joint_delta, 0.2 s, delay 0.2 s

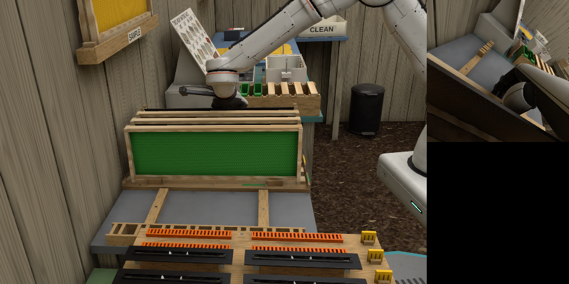R joints 16 32 94 -63 70 91, 609 -293 12, 0 0 -100, -19 -98 0, 16, tips 22 46 177, 34 83 178, 9 83 178, -14 57 94, -30 55 84. Torso joints 402. Base. Camera 703 847 537, -5 -91 -42, -100 8 -5

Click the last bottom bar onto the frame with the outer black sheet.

R500488496502514483484t502519494i498491497m499490496r500500493l501501494 B500500500
